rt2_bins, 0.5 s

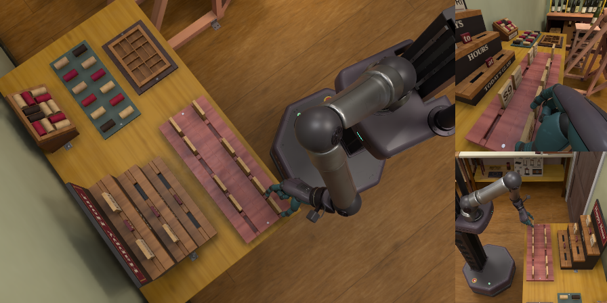R 443 153 74, 57 12 -81, 21 -98 0, 41, tips 15 9 124, 15 85 125, 6 44 74, -10 40 66, -21 39 60. Base. Camera 626 193 1465, -8 -18 -98, -90 43 0

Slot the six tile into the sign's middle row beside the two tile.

0 128 128 118 128 128 128 166 128 132 128 128 124 128 128 128 128 128 128 128 128 128 128 128 128 128
